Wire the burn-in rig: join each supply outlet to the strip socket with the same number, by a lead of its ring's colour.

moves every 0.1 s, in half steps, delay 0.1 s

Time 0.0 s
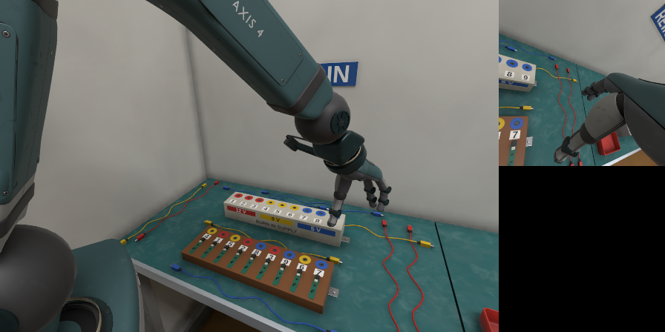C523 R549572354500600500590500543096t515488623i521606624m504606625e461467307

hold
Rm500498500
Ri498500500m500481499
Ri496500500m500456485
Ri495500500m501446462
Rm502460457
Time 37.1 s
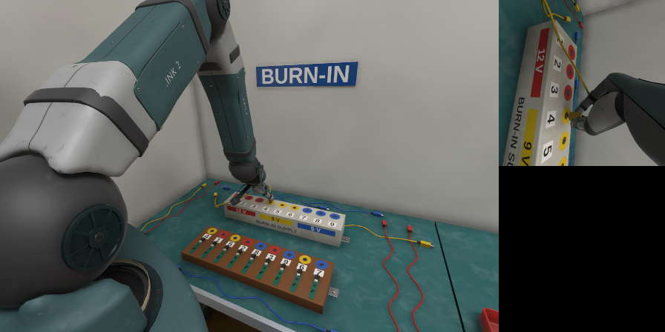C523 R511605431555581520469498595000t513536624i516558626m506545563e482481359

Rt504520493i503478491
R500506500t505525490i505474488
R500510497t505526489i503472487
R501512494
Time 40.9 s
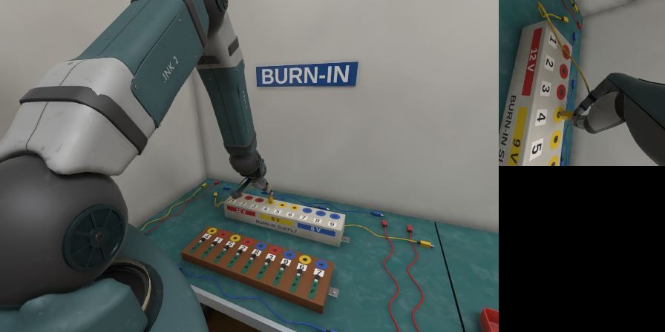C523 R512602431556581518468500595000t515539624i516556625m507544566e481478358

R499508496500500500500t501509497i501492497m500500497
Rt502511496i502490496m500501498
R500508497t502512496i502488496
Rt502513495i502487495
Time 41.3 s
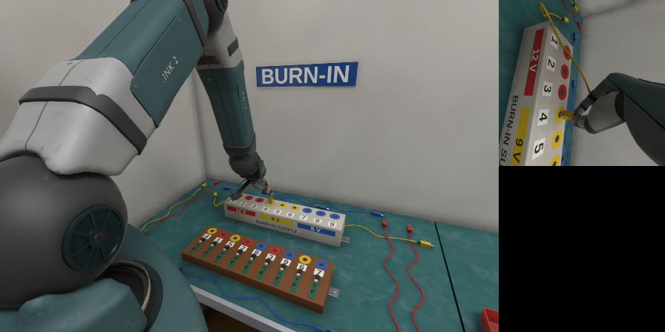C523 R512602431556581519468500595000t514540624i516556625m507545563e481479358

Rt503515494i503485494
Rt503516494i503484494
R500510497
R501512494
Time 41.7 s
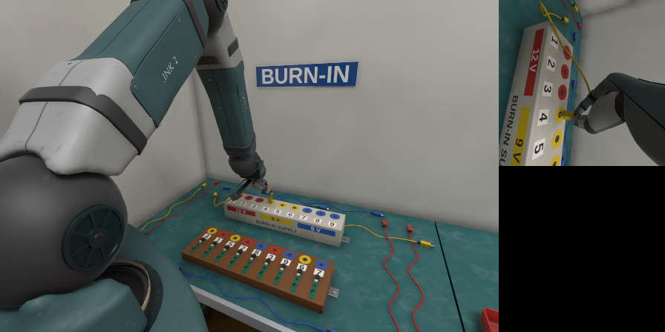C523 R512602431556581519468499595000t514540624i517556625m507545563e481479358

R501514494
R501516494
R501518494
R501520492
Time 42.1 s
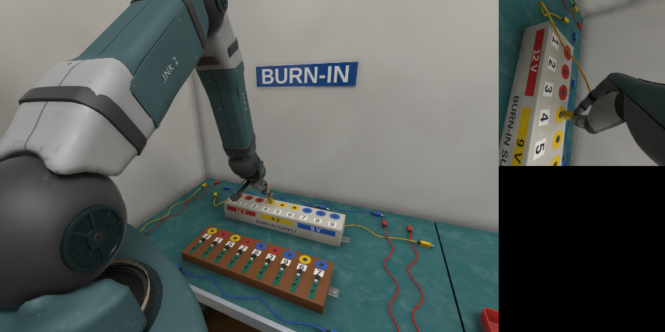C523 R511603431556581520468499595000t514540624i517556625m507545563e481479358

R501522492
R504522492
R504516495
hold
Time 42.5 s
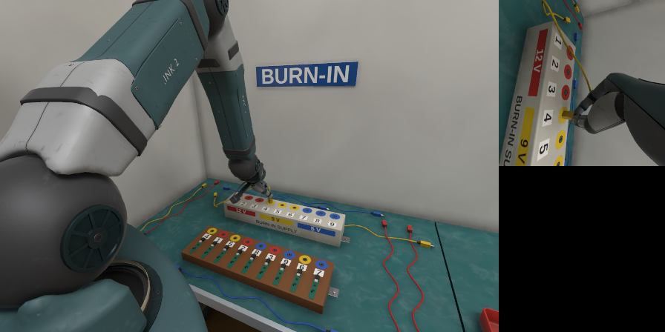C523 R511604430556580520469499595000t514540624i516556625m507545563e482480358

hold
R501506494
R502496493
R502496496t502509497i501490496m500500502
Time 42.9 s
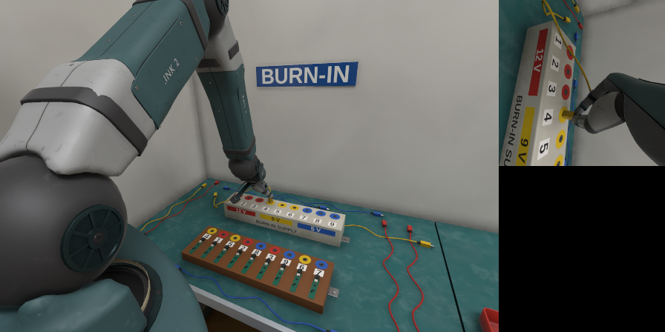C523 R511603430556581519469499595000t514541624i517556625m507545563e482479358

R502498496t501496500i500500499m500499504
Rt500488501i499507500m500499506
Rt500487501i499508500m499499508
Ri499507500
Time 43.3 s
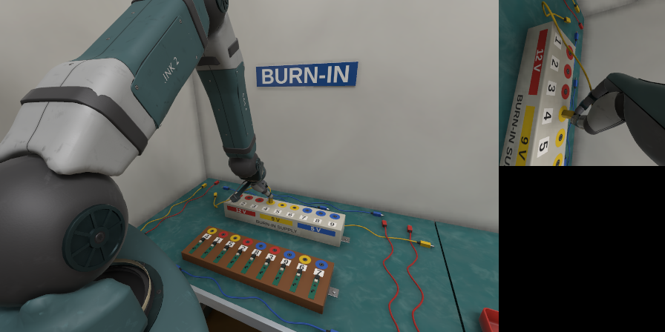C523 R512603430556581518469500595003t515535624i516560625m507544568e482479358

Rt500497500i499505500m500499504
Ri499504500m500500502
R499496498
R490478497
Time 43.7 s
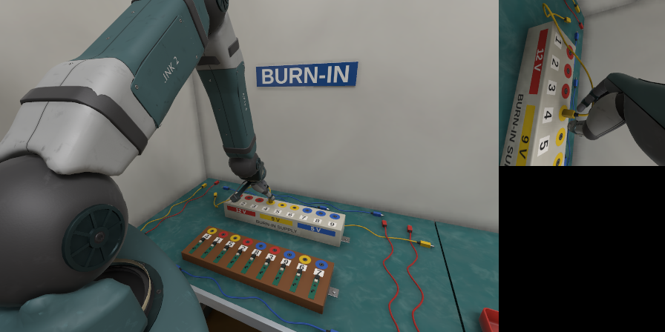C523 R512603429556581518469500595011t515529624i515566625m506544574e482478357

R481458495500498500500t500496500i500505500
R471446495502498503500
R464446500503500508500i500504500
R464464515505508516500i500500501
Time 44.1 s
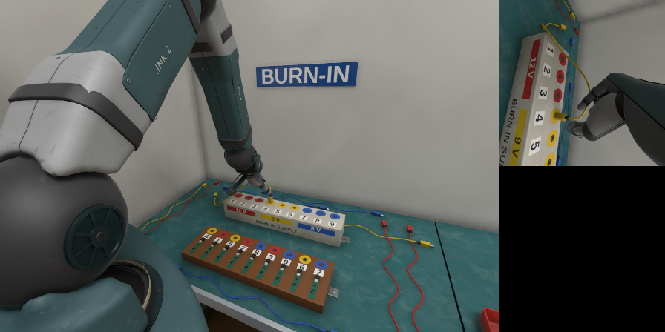C523 R507594429554582520468498595017t515526624i515571625m506544574e477471352

R466486531510516525500i500498500
R467498539510520530500i500497500
R465502540512520531500
R465500540513520530500
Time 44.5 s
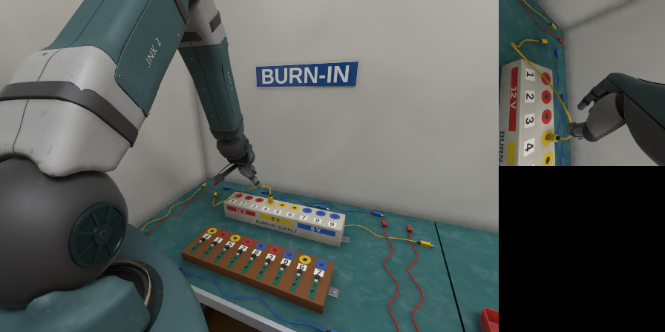C523 R499591435541589520480488597017t515525624i515570626m506544574e475471354

R467500539510520530500
R467502539510520530500
R467502539510520530500
R468502537510520530500
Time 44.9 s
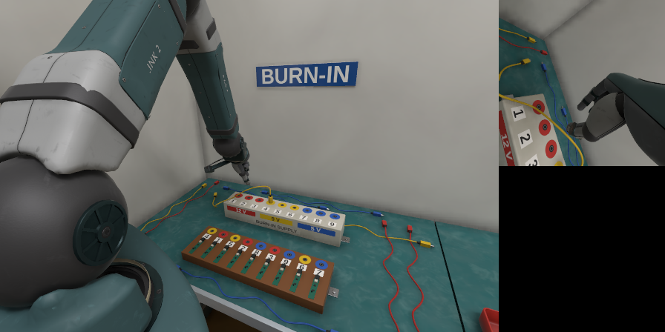C523 R492592443523595523498477597016t515525624i515569626m506544574e473474357

R468502537510520530500
R465502537510518530500
R467502536509518531500
R468502537509520531500
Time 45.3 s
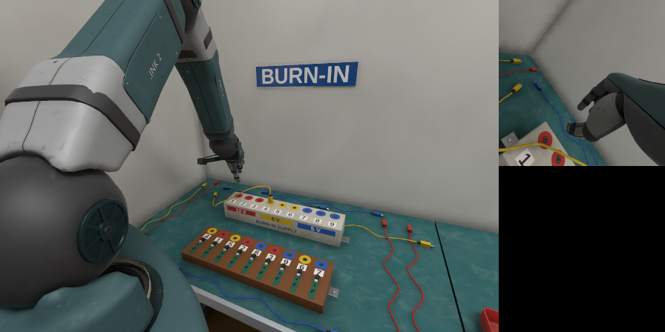C523 R484592451505596527517472594016t515525624i515569626m506544574e471478360

R468502537510520533500
R467504536509518531500
R469504535507518532500
R472508532507518532500
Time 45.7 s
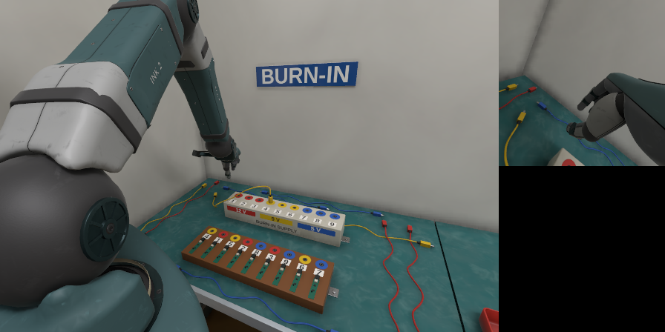C523 R477593460487593534537473589016t515525624i515569626m506544574e468482363

R475514530507520532500
R480522523507520532500
R482526519509520531500
R487534515509520531500
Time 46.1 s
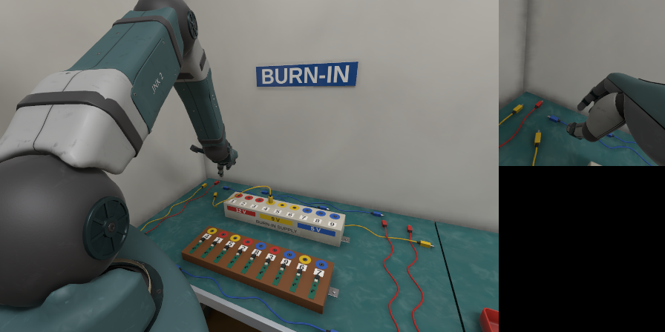C523 R471596466471586541555480581016t515525624i515569626m506544574e467488367

R490540510506520531500
R493546508506520531500
R496548505506520531500
R496552505508520529500
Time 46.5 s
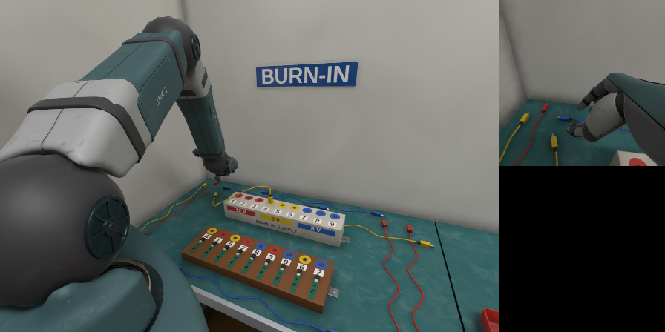C523 R468604468459576550570491571016t515525624i515569626m506544574e467497372

R498556504505518526500
R498554501503510518500
R500548500
R502528499
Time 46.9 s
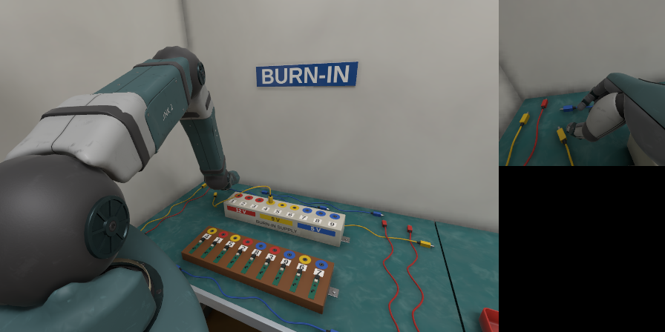C523 R467615469453567557577500564016t515525624i515569626m506544574e467508375

R502510499500500500500
hold
hold
R485506507500498500500t500498500i500501500
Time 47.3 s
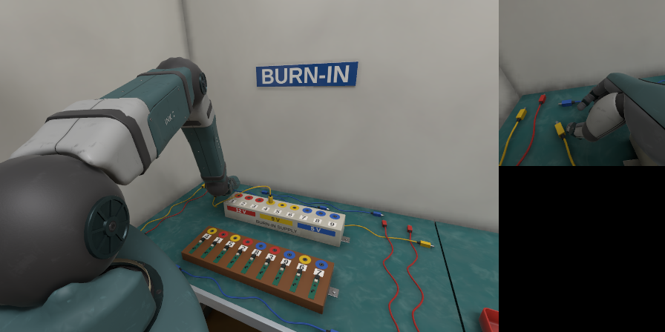C523 R468618469453567557577500563016t515525624i515569626m506544574e467509375

R468514515500494500500
R463520514500494500500
R469522512500494500500
R481524508
